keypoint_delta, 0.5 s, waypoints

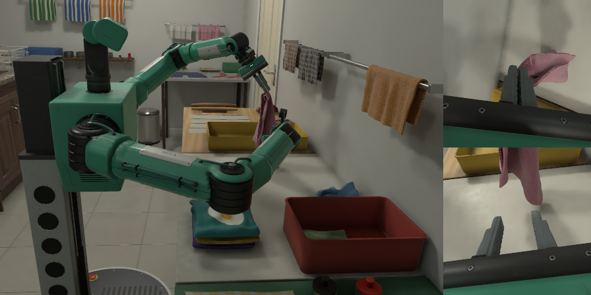R 200 449 1264, -5 46 89, 99 -9 10, 40. L 185 275 1439, 58 79 -20, -81 58 -8, 2. Base. Camera 610, 1 34 94, 100 -3 0

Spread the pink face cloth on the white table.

L500500500496502500504497500 B500500500
